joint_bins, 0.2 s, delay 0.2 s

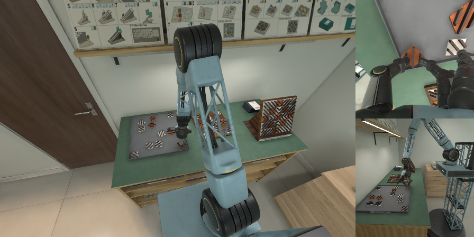R joints -6 37 -5 128 14 14 9, 551 19 67, 0 1 -100, 94 -34 0, 21, tips 0 -24 176, 30 108 169, 0 20 178, -30 107 170. Torso joints 650. Base. Head -14 47. Camera 17 185 921, 66 -17 -73, -24 -97 0

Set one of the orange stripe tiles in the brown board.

143 128 129 117 122 138 97 11 128 128 128 128 127 129 128 128 128 128 127 128 128 128 128 128 128 128
